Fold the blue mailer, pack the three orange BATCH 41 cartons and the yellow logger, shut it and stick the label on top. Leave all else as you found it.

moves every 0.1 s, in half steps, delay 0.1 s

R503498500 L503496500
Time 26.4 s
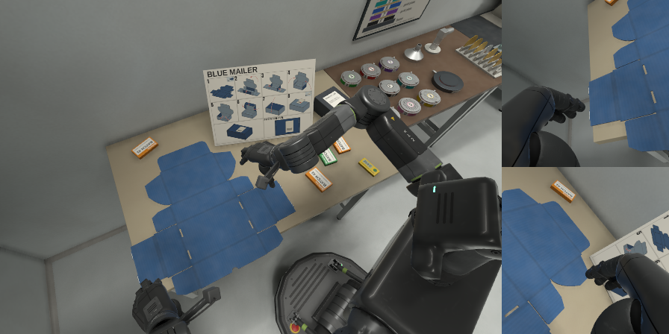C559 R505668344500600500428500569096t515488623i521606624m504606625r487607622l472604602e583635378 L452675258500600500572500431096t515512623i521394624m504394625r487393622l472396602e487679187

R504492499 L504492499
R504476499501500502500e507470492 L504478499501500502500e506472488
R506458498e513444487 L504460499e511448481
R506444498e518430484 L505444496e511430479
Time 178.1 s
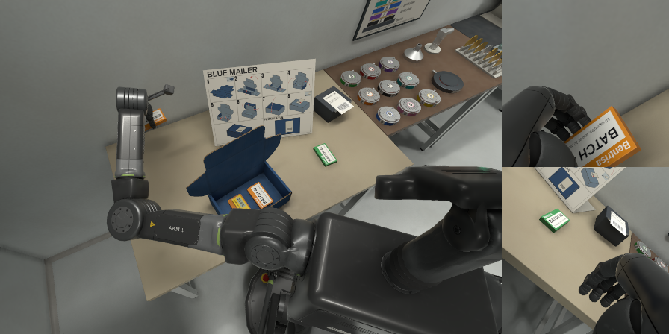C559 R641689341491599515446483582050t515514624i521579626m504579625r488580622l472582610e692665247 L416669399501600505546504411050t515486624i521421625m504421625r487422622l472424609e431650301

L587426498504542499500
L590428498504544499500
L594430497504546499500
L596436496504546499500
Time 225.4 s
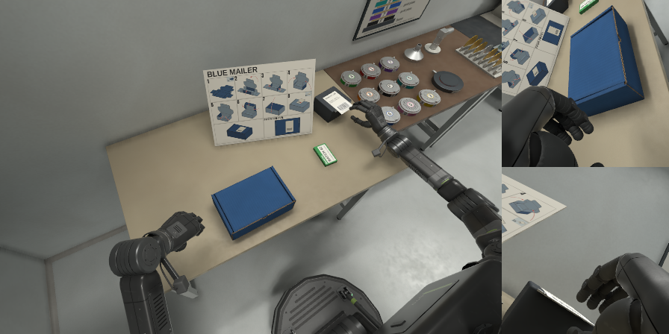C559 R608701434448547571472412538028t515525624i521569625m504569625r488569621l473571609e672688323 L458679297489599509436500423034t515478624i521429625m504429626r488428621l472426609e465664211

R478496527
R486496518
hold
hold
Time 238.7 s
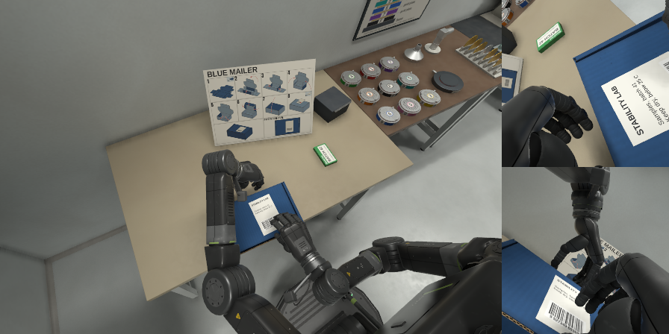C559 R521694308464571560465430562032t520516626i521563625m504563625r487564622l473565609e613710293 L499697344489599494413488453041t515481624i521425625m504426626r488425622l472424609e488664264

R498588507t500490500e526508500
R495590519t499485501
R496572521t496488501
R498502507499500498500t496484501i500503500m499504503r501503502l500504500
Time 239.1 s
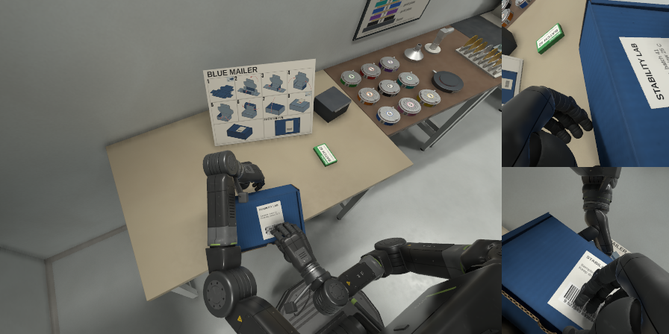C559 R521700304463571561465429562022t519526625i521563625m504563623r487564620l473565609e614711292 L499696343489599495413487453040t514480624i521426625m504426626r488425622l472424609e488664264

R496496511497500500500m499505503 Lt502501501
Rt496483501m499506503r500505502
Rt497490500m500506502
R505510504t497492500m500506502 Lt500499500
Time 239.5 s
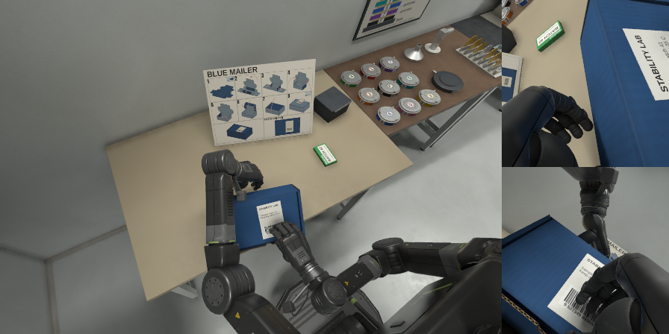C559 R520699305464570561465429561029t516521626i521566626m504563624r488565621l473568609e613711292 L498698344489599494413487453041t515481625i521426625m504426626r488425622l472424609e488664265

Rt497493500m500506502 L500496503
Rt497494500m500506502r500503501 L488488520
Rt498494500 L475476532
Rt498495500r499502501 L463456524
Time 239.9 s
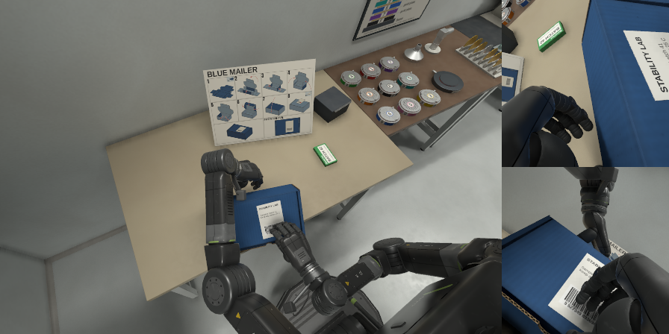C559 R520699304463570561466429561029t515523625i521566626m504566625r488567622l473569609e614711292 L497696345489599494413488453040t515481625i521426625m504426626r488425622l472424609e488662266

Rt497495500 L452442504
Rt497495500r499500500 L442438487
Rt497495500m500502501 L439448477500498500500
Rt497495500m500501501r500499500 L436462466500496500500
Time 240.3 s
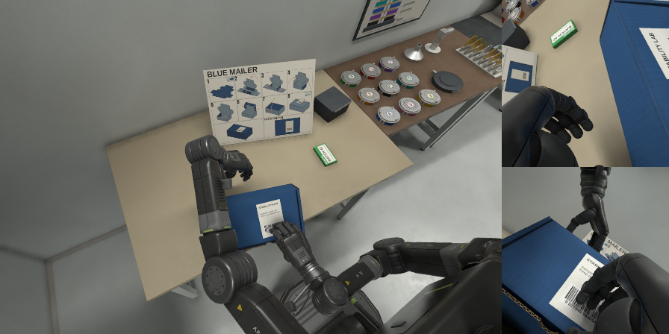C559 R520700304463571561466429562027t515525625i521566626m504569626r487569623l473569609e614711292 L488686347489599494413488453040t515480625i521426625m504426626r488425622l472424609e488652270

Rt497495501m500500501r500498500 L435474459500496503500
L433482453500496503500
Rt498495501m500499500r501499499 L432484452498494501500
R501506507495500496500m500498500 L433486450498494501500
